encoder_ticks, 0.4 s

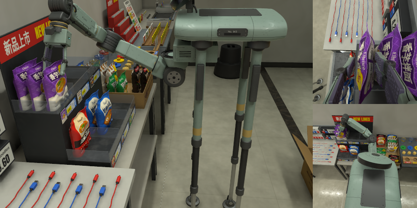R joints -1 116 -61 68 -71 95 -10, 632 438 1192, 4 50 -87, 100 2 5, 46. Torso joints 599. Base. Camera 121 1408 1568, 13 -88 -46, -99 -13 -3
2038,3366,1359,2816,1242,3130,1932,46,599,0,0,2048

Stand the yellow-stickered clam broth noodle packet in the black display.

2091,3414,1413,2775,1285,3200,1898,46,599,0,0,2048
